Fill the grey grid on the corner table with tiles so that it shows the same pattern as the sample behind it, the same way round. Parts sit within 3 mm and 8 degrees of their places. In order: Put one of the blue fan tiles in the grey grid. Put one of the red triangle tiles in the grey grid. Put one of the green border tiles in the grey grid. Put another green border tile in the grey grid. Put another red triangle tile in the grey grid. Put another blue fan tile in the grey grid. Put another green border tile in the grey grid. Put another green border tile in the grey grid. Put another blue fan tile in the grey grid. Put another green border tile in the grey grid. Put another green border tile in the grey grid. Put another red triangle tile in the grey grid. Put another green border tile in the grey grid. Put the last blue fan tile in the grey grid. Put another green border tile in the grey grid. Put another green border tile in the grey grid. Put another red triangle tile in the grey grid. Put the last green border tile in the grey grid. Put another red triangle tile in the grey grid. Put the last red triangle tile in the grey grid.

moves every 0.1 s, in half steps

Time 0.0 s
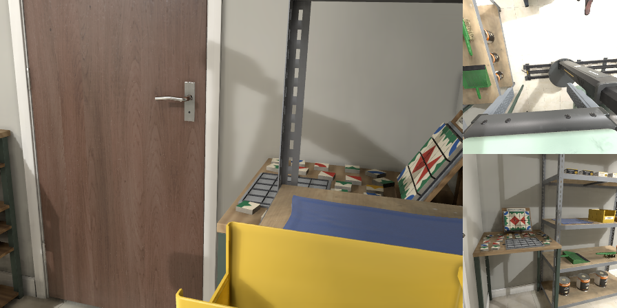C516 R385544406500600500404500526110e339463481

hold
hold
R505500504
R512502508502498501500
R518504515504496499500
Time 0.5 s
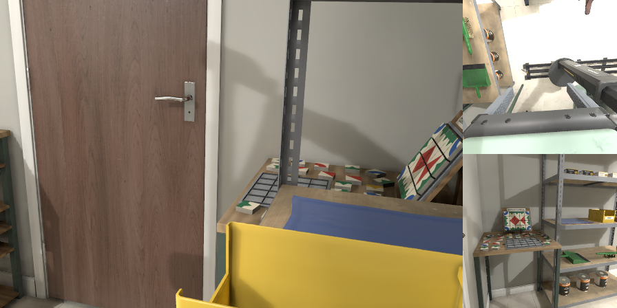C516 R386544407500600501403500526110e340463481

R523506518506496500500
R530506525508496501500
R539506530508496501500
R545508536510494501500
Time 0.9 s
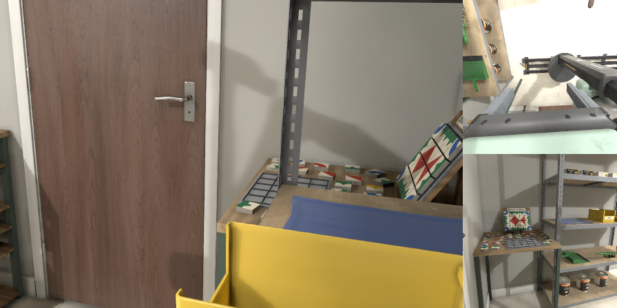C516 R394545413499600507402498522110e342463479

R549508544513492500500
R553510551513490500500e526504498
R554510560514490502500e532506500
R560510568516490503500e532506498
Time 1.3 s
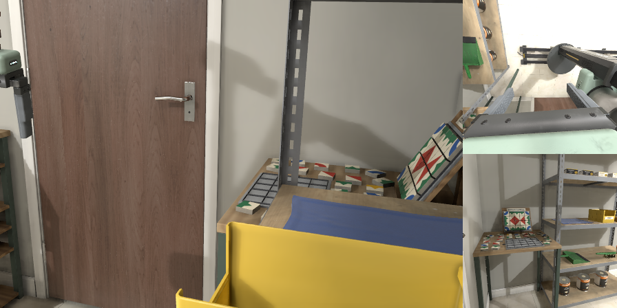C516 R406547426497598517401494514110e347464478

R558510574517488506500e533508496
R559510583517488506500e536508499
R560510592516486508500e539508504
R558508599518484508500e542510507
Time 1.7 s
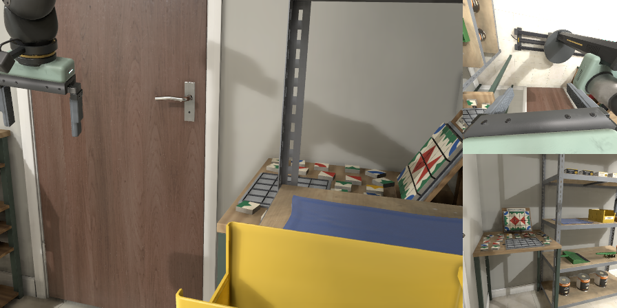C516 R419550445489595529401488503110e355466478

R553508608520484511500e543512510
R546508614519484513500e545512517
R542506621518484515500e547512524
R536506626516482514500e546514528
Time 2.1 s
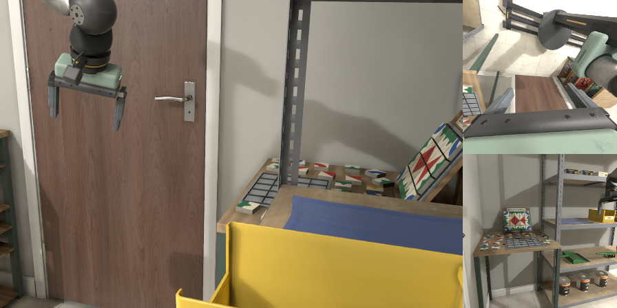C516 R429551471475588539403478488110e365468482

R528506631516480516500e546514534
R521504635515480518500e546516540
R512502637513480519500e542516545
R502498635510480520500e536516552
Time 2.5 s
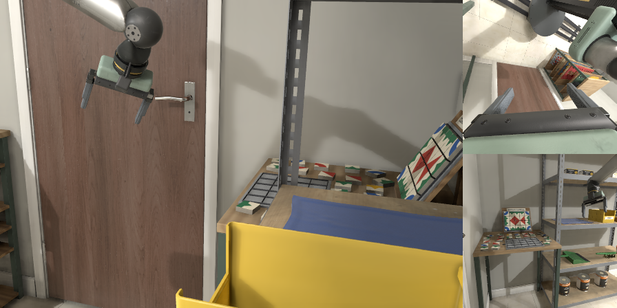C516 R433552501457579542410467470110e375472491

R493492628504478518500e527514557
R487488622497478516500e516510560
R481482616494480513500e507506561
R477484613491476508500e502506564
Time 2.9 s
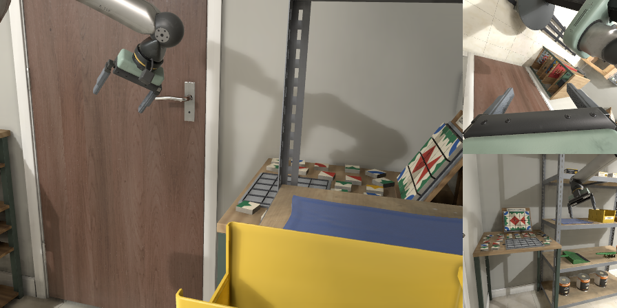C516 R430549528441575532421456457110e379474504

R483494616489468501500e501510568
R493512624493458489500e506518571
R500528635499448478500e507522576
R503536644503440472500e503526581
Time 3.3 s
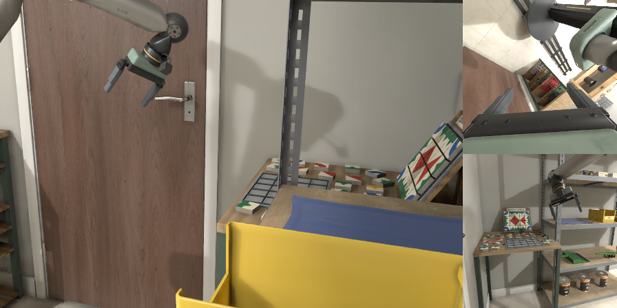C516 R428552556443582507436462433110e380478520

R499540649508436469500e498530582
R489540654510436470500e490530581
R479534653511438472500e484528579
R469530652513440475500e477528575
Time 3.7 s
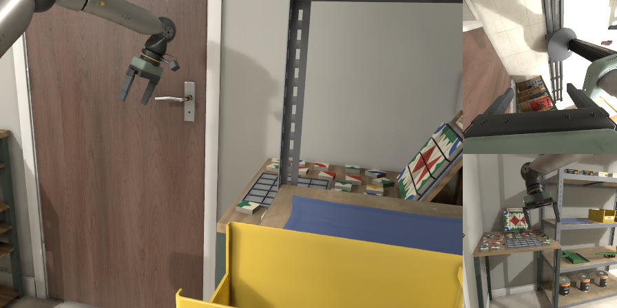C516 R425560590463592490470478407110e378485539

R459528644514444475500e473528569
R450524639516446478500e467526563
R445520629515450480500
R439518621514452484500
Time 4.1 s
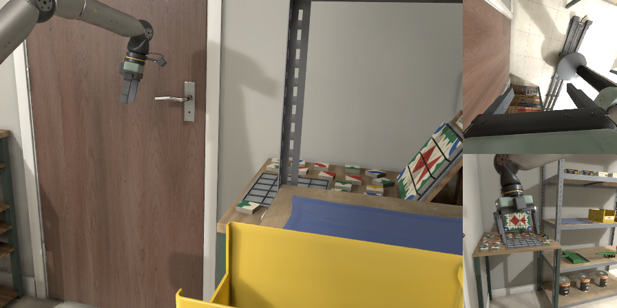C516 R413565620482598489507490401110e371491553

R436516610513456485500
R436514599513462485500
R440510586513466487500
R444508574509470490500
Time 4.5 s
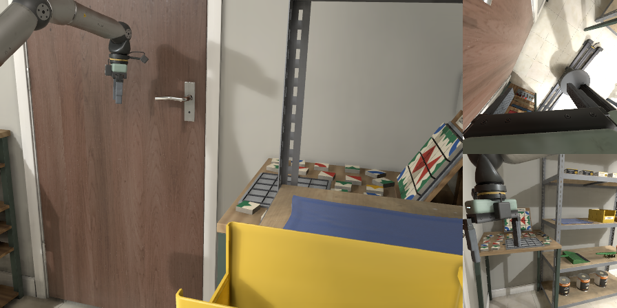C516 R399568641494600494535497406110e364496563

R448508561509474492500
R454506550508478494500
R464502539506484494500
R474502529506490496500e479504512
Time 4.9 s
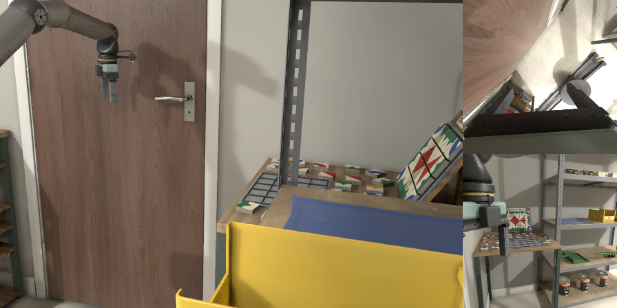C516 R389569652500600499548499412110e359499568

R484502516503494499500e485502508
R494502506
hold
R500500500
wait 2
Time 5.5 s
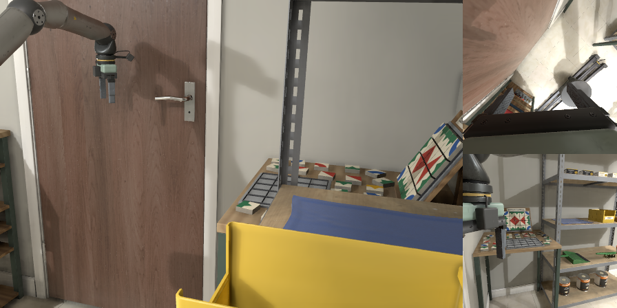C516 R388569653500600500550500413110e357499569

B500497497
B500490489
B500480479
B500470469
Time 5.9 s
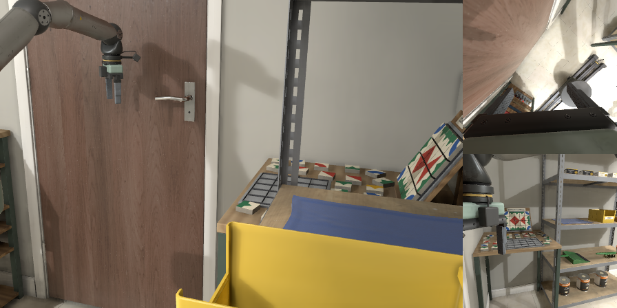C516 R394569651500600500548500412110e364499567

B500461460
B502454452
B505447445
B507442440
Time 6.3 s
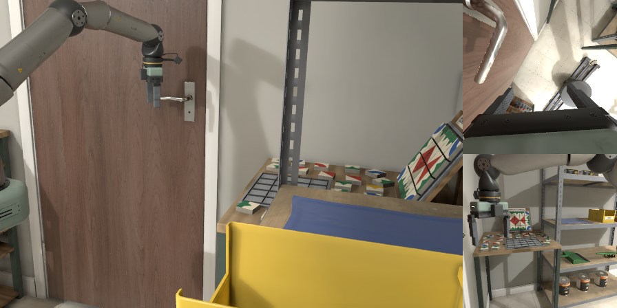C516 R439569634500600500534500406110e395499556

B510438436
B514436434
B517435433
B520437434
